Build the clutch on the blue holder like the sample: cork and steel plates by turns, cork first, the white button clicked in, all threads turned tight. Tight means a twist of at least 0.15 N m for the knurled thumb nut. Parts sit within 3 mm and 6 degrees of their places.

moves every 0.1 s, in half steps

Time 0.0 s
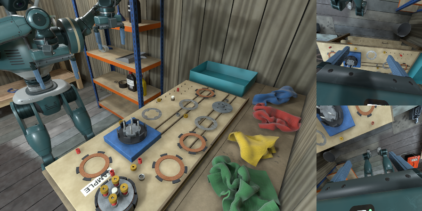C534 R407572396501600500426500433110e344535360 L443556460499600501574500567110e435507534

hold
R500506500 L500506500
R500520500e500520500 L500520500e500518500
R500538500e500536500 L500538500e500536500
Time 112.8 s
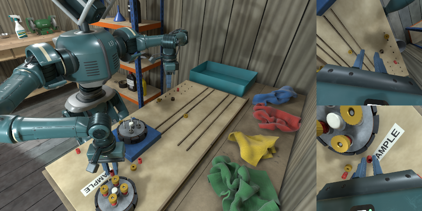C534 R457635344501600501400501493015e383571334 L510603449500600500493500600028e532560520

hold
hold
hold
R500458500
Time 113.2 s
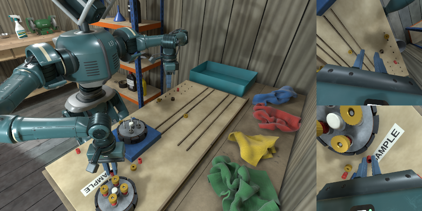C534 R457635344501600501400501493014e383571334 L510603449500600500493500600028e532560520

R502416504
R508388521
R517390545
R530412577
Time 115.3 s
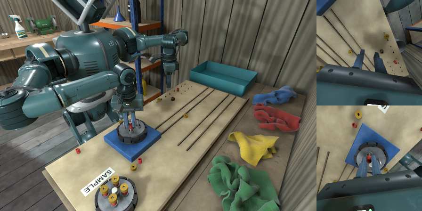C534 R471612381500600501400500493014e409562338 L510603449500600500493500600028e532560520

R500530500
R500522500
R500512500
R500504500
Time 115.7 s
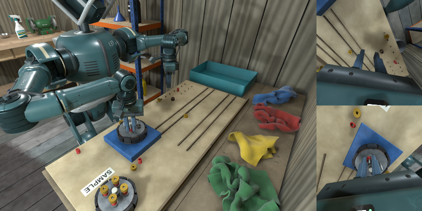C534 R471617381500600501400500493014e409564338 L510603449500600500493500600028e532560520

hold
hold
R500502500500500500510
R500502500501500498508
hold
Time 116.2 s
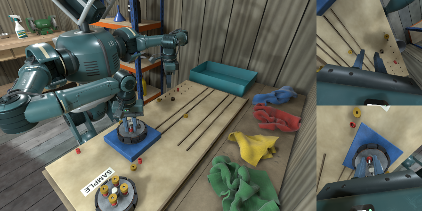C534 R471618381501600501400501493022e408564338 L510603449500600500493500600028e532560520

R500500500500500500500
R500478500
R500438496
R504416470500514500511
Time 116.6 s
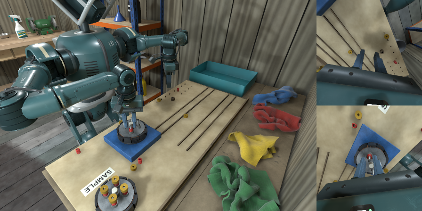C534 R471612380501600501400501493022e408562338 L510603449500600500493500600028e532560520

R510422431500536500500
R513448398500560500500
R514478382499578502500
R516496378499588502500
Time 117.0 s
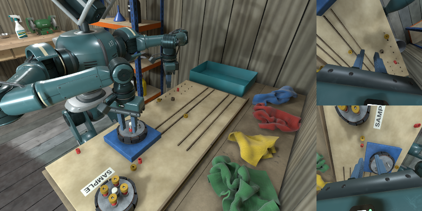C534 R473601359500600501408500538033e403557336 L510603449500600500493500600028e532560520

R515502385499590502500e489490498
R513502391499592502500e496490500
R513500395497592501500
R514500396497592501500
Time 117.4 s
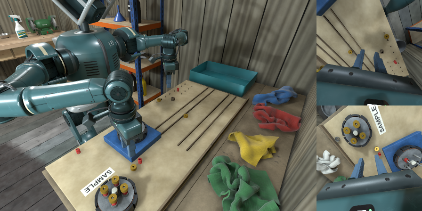C534 R476601336500600501450499587033e402556336 L510603449500600500493500600028e532560520

R513502398498590499500
R514502396500590500500
R515502392500590500500
R514512396499586502500
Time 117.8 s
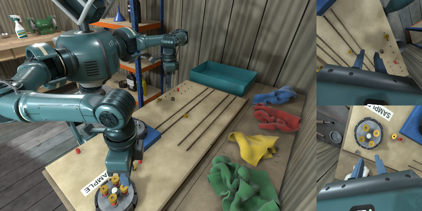C534 R479601314500600502513498599033e408556338 L510603449500600500493500600028e532560520

R513532407497578501500
R513554421497570501500
R508586449497556501500
R505612477498540499500
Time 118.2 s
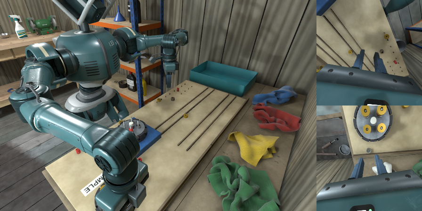C534 R481614300500600501556499583033e419560342 L510603449500600500493500600028e532560520

R501614494498522499500
R500590500
R503550502
R502518501
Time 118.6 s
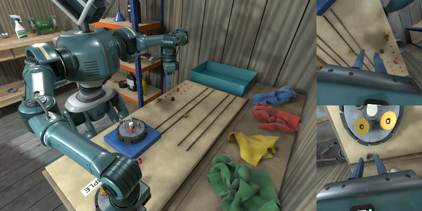C534 R481629300501600501561499579033e420569343 L510603449500600500493500600028e532560520

hold
hold
R500518500
R501534498
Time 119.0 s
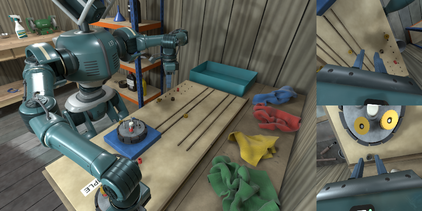C534 R481631300501600501561499579033e420570343 L510603449500600500493500600028e532560520

R501540498
R501532498
R500520500
R500510500
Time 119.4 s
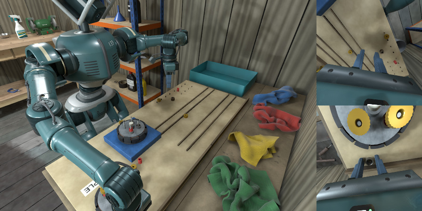C534 R481637300501600501561499579033e422573344 L510603449500600500493500600028e532560520

R500502500
hold
R500500500500500500467
hold
hold
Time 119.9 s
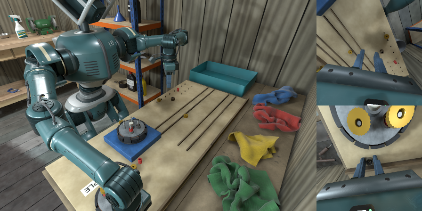C534 R481637299501600500561499579023e422573344 L510603449500600500493500600028e532560520

hold
hold
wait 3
R500464500
R500424500
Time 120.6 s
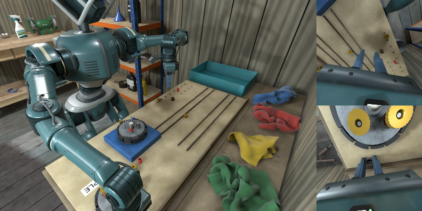C534 R481635300501600501561499579020e421572344 L510603449500600500493500600028e532560520

R500390504
R498388515502496501500
R492408540502490501500
R486434564500486500500
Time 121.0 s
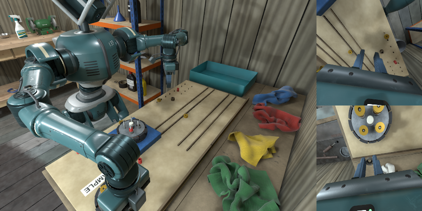C534 R481616302501600501560499580020e416562341 L510603449500600500493500600028e532560520

R479458588500480500500
R476472607500476500500
R474484618502472501500
R475486621502470501500
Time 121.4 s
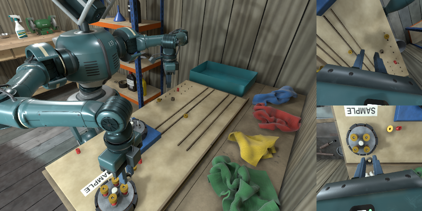C534 R476607324501600500544500590020e402559336 L510603449500600500493500600028e532560520

R475488621502468501500e466492493
R474486623500466500500e479490496
R475486621503466499500e485492498
R475488621503466499500e497490501
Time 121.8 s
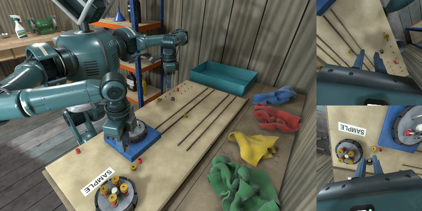C534 R471605346501600499525500597020e397558335 L510603449500600500493500600028e532560520

R475486621502468501500e512492503
R476486624502470501500e525492506
R477494622502474501500e529490506
R477506617501478498500e537496509
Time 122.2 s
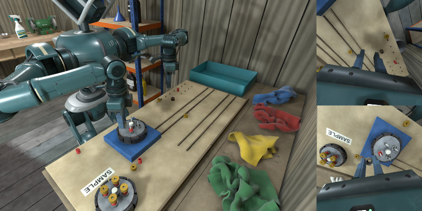C534 R465602374501600500501500600020e400555336 L510603449500600500493500600028e532560520

R480526593501484498500e534506509
R488548558502490501500 Le499494502
R496546526
R499524509
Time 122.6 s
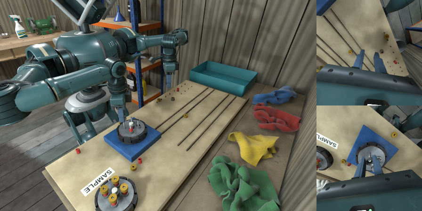C534 R462609387500600500493500600020e406558337 L510603449500600500493500600028e532559520

hold
hold
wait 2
R498502499498498499500
R498506499
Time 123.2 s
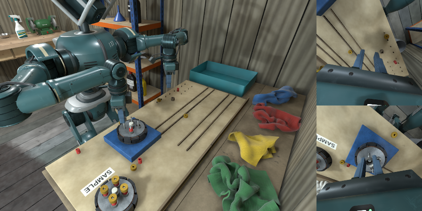C534 R462610388500600501493499600020e406558337 L510603449500600500493500600028e532559520

R498512499
R500516500
R500524500
R500530500
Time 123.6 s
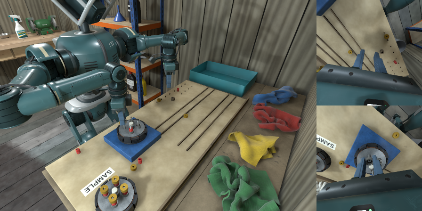C534 R462614387501600500492500600020e406560337 L510603449500600500493500600028e532559520

R500534500
R500534500
R500526500
R500512500
